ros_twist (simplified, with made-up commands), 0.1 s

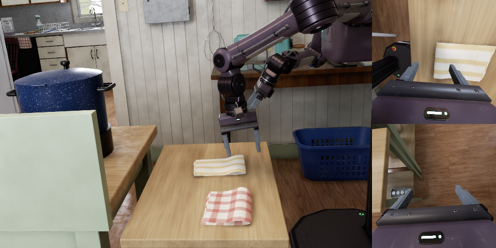R 403 -122 794, 56 0 -83, 0 -100 0, 110. L 438 308 778, -12 0 -99, 99 1 -12, 80. Camera 449 1464 1224, 13 -95 -29, -99 -11 -8

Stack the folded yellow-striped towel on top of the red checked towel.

right_twist: {linear: {x: 0.000, y: 0.000, z: 0.000}, angular: {x: 0.00, y: 0.00, z: 0.00}}
right_gripper: {position: 0.110}
left_twist: {linear: {x: 0.010, y: -0.005, z: -0.038}, angular: {x: 0.03, y: -0.02, z: 0.00}}
left_gripper: {position: 0.080}
